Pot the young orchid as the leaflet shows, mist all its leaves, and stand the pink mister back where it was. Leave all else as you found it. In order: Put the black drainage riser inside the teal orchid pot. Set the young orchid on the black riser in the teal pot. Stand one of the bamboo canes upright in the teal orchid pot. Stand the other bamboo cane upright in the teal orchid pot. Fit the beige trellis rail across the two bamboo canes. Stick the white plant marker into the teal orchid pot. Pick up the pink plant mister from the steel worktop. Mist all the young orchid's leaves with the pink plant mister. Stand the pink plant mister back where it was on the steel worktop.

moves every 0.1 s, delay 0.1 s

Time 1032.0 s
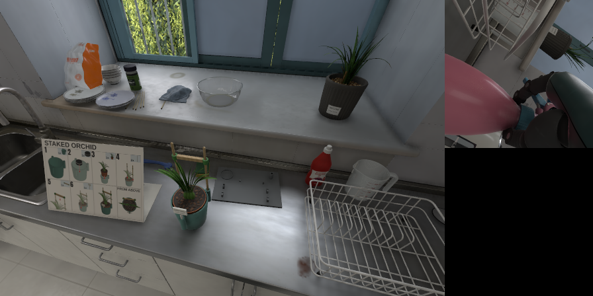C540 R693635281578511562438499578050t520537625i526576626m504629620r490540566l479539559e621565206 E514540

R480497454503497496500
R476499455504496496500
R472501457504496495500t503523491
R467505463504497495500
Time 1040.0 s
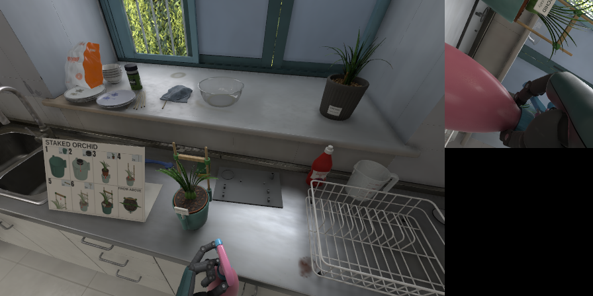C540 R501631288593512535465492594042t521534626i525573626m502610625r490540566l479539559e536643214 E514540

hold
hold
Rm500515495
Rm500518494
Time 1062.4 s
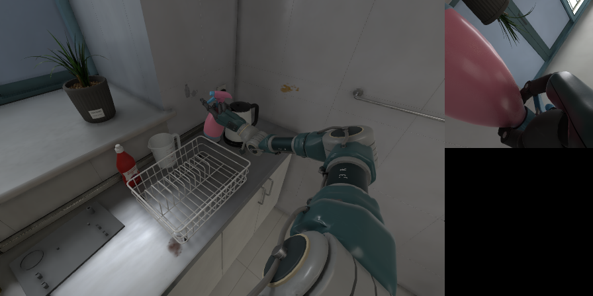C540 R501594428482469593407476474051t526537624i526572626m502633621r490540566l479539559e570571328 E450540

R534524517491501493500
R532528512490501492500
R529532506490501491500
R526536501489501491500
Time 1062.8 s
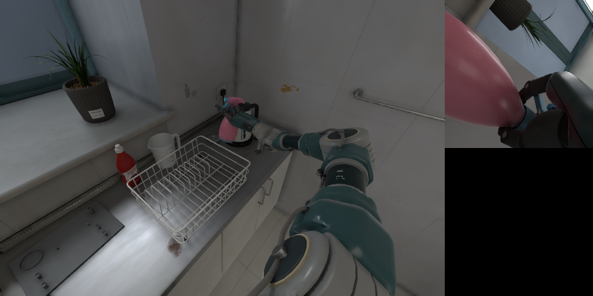C540 R515606437480484597404483477051t526537624i526572626m502633621r490540566l479539559e569572328 E450540

R522538496488501491500
R519539492488501491500
R514535490490501492500t501518493
R510530489492501493500
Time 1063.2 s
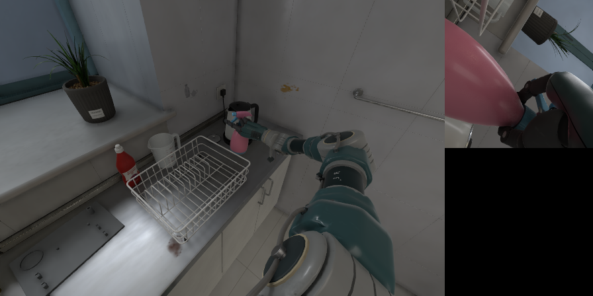C540 R525624437480503598402493481050t527537624i526572626m502633621r490540566l479539559e569574327 E450540

R506522490494501494500
R503513492496501497500
R501504495498500499500
hold
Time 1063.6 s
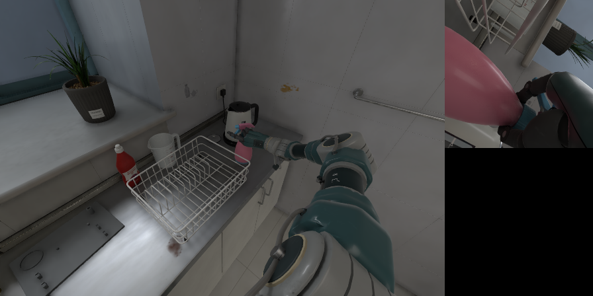C540 R529635434482514597402499482050t527537624i526572626m502633621r490540566l479539559e569575327 E450540

hold
hold
hold
R500497497
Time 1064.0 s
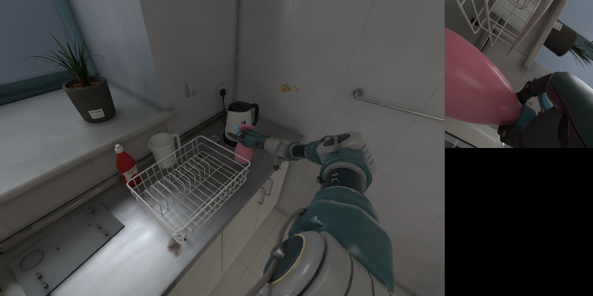C540 R529635434482514597402499482050t527537624i526572626m502633621r490540566l479539559e569575327 E450540

R500496496
hold
hold
hold
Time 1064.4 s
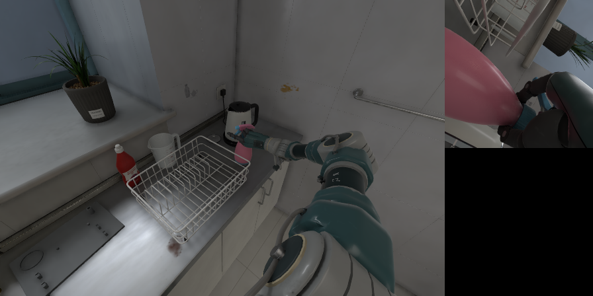C540 R528635433482514597402499482050t527537624i526572626m502633621r490540566l479539559e569575327 E450540

R500501497501500500500
R500504498504500500500
R500508498506500501500e488517502
R500510498506500501500
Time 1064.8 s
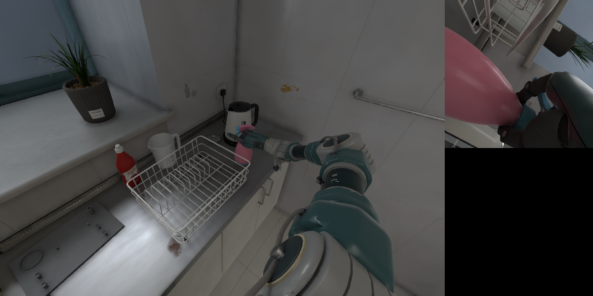C540 R529636433482512598402500482050t527537624i526572626m502633621r490540566l479539559e568576327 E450540

R500507499504500500500
R501506498502501500500
R500503497
R500502497
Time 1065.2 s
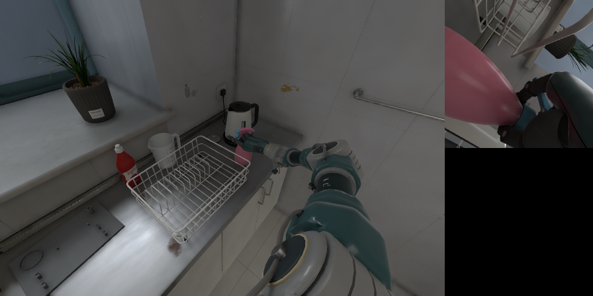C540 R529640434482506598402500482050t527537624i526572626m502633621r490540566l479539559e565582327 E450540

R500502497
hold
hold
Rt500499499i500504500m500504497
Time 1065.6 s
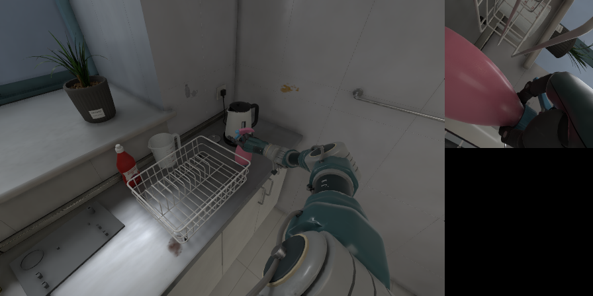C540 R529640434482505598402500482050t526538624i525572626m502633620r490540566l479539559e564583328 E450540

Rt498479499i502517500m500507495
Rt497467501i501517500
Rt497465500i501518499m500501499
Rt496472499i498511499m501499500
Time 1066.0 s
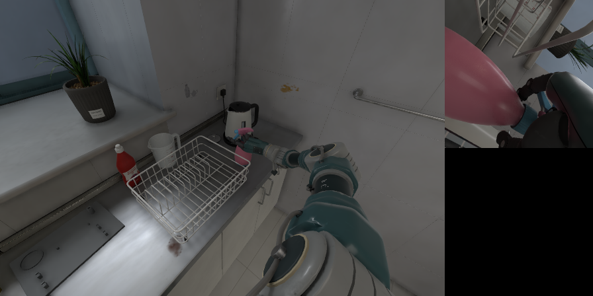C540 R529641434482506598402500482084t523514625i526588626m502640616r490540566l479539559e564583328 E450540

Rt496487499i497503499m502501498
Rt497496500i496497500m502502498
Rm501501498
Ri498498500
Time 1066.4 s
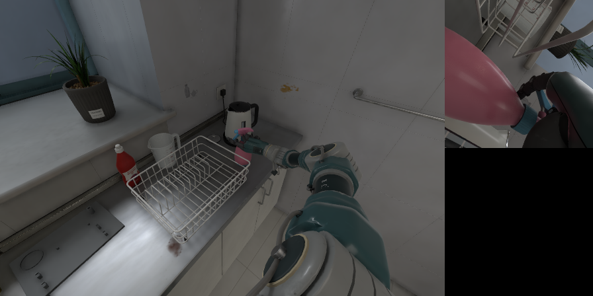C540 R529641434482506598402500482096t520496624i523593625m503640615r490540566l479539559e564583328 E450540

Ri499499500
hold
hold
hold
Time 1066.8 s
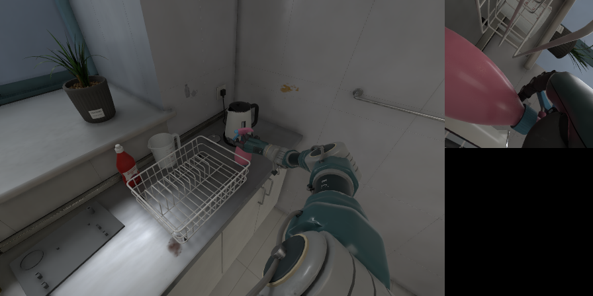C540 R529641434482506598402500482096t519497624i521591625m504639614r490540566l479539559e564583328 E450540

hold
R500499498
hold
hold
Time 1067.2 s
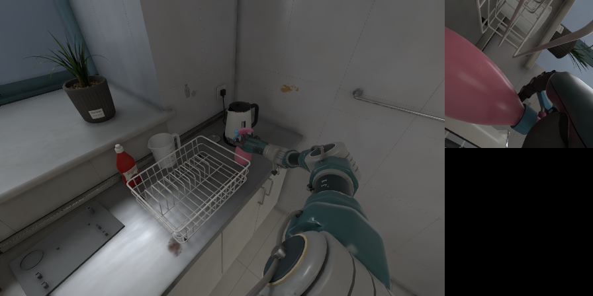C540 R529641434482506598402500482096t519497624i521591625m504639614r490540566l479539559e564583328 E450540

hold
R500498495
R500498493
R501496490
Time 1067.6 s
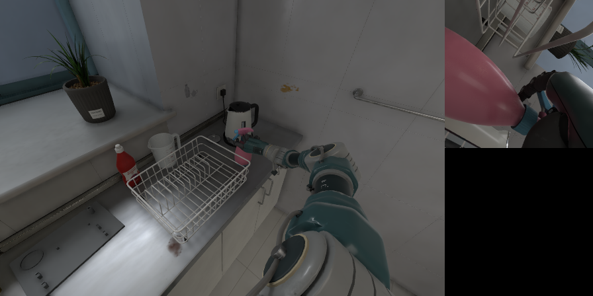C540 R529641434482506598402500482096t519497624i521591625m504639614r490540566l479539559e564583328 E450540

R501495486
R503492480
R504491475
R506487471
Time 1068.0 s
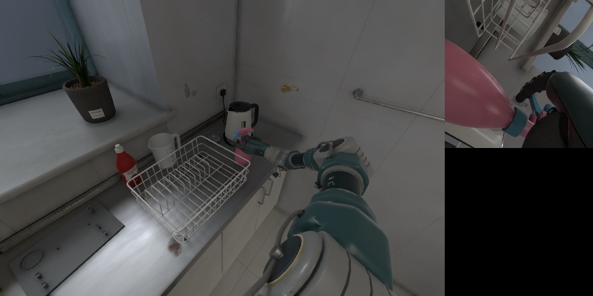C540 R529640428483506598402500482096t519497624i521591625m504639614r490540566l479539559e569577326 E450540

R507486469
R506485470
R505487472
R504490479
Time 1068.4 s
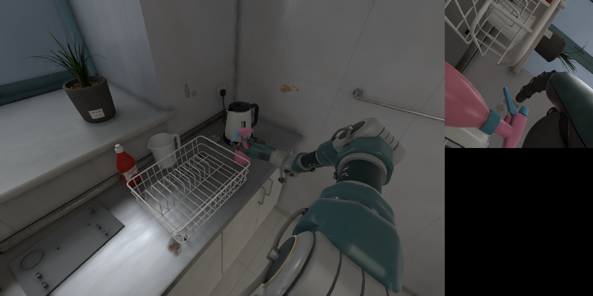C540 R532634415482506598402500482096t519497624i521591625m504639614r490540566l479539559e576561324 E450540

R502493486
R501496493
hold
hold
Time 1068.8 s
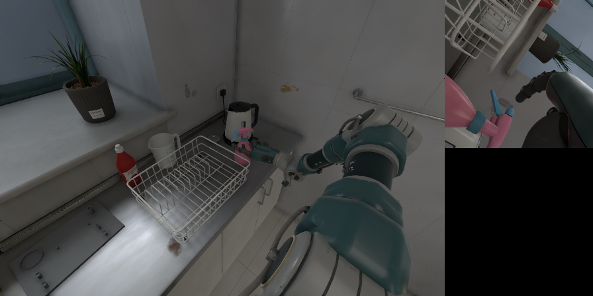C540 R533631411482506598402500482096t519497624i521591625m504639614r490540566l479539559e576557324 E450540

hold
hold
R499500499
hold
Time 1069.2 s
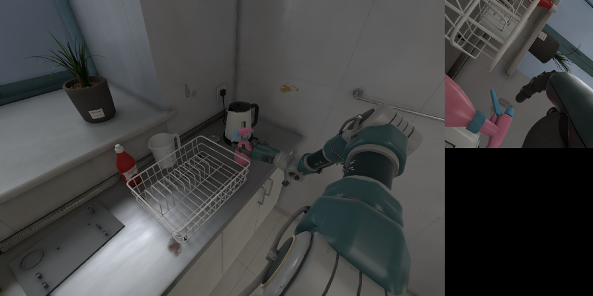C540 R533631410482506598402500482096t519497624i521591625m504639614r490540566l479539559e576557324 E450540

R499499499
hold
hold
hold
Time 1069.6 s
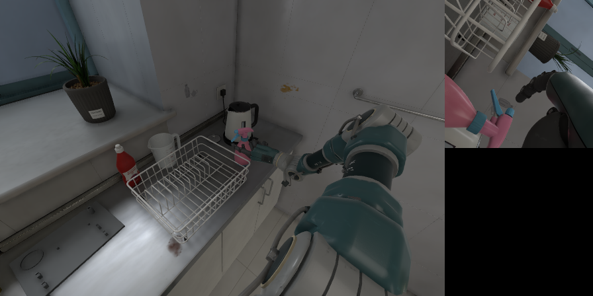C540 R533632411482506598402500482096t519497624i521591625m504639614r490540566l479539559e576557324 E450540

R502497495t496494500i502512500m503463511
R505494490t496491499m503467511
R509489484m502475507
R513485479i501504499
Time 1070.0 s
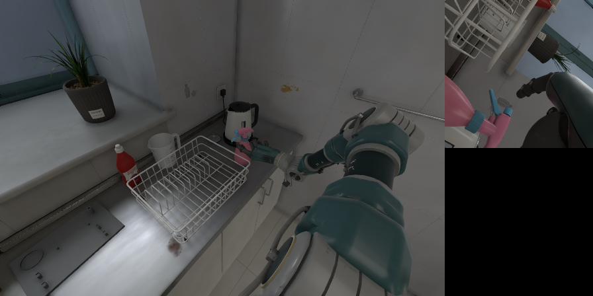C540 R534631409482505598402500482096t516491624i523601626m506611624r490540566l479539559e577555324 E450540

R517481473
R518479470
R517480472
R514483476i500501500
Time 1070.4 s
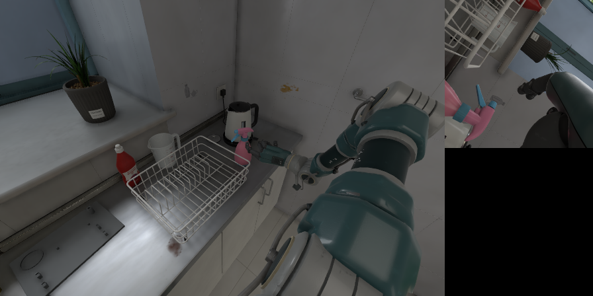C540 R540623399482506598402500482096t515488623i524605625m506607625r490540566l479539559e577543322 E450540

R510488483
R507492489
R503496494
hold
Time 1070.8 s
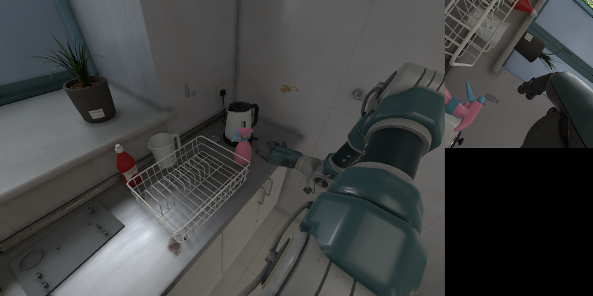C540 R545618391482506598402500482096t515488623i524606624m506606625r490540566l479539559e577536320 E450540

hold
hold
hold
hold
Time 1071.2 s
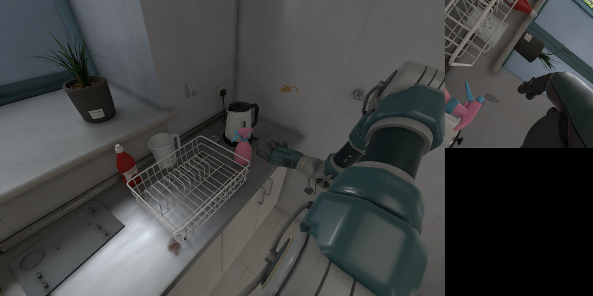C540 R545618391482506598402500482096t515488623i524606624m506606625r490540566l479539559e577535320 E450540

R500499499
hold
hold
hold
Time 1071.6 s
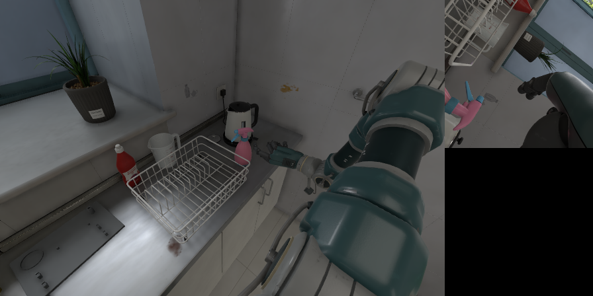C540 R545618391482506598402500482096t515488623i524606624m506606625r490540566l479539559e577535320 E450540

hold
hold
hold
hold
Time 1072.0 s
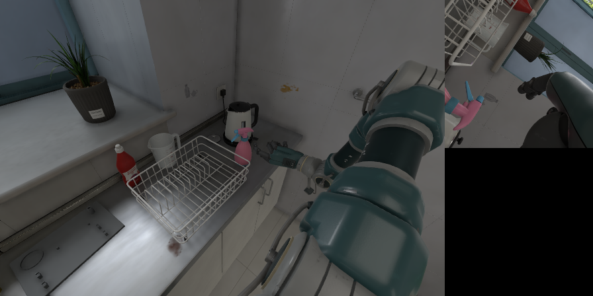C540 R546618391482505598402500482096t515488623i524606624m506606625r490540566l479539559e577535320 E450540

hold
hold
hold
hold
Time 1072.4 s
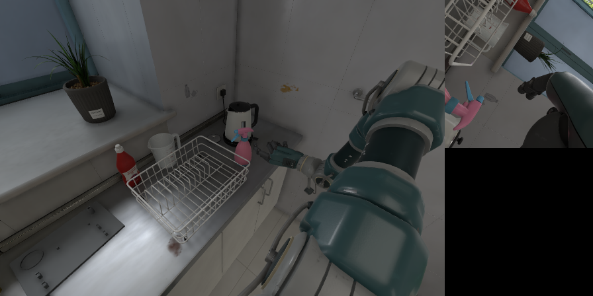C540 R546618391482505598402500482096t515488623i524606624m506606625r490540566l479539559e577535320 E450540

done
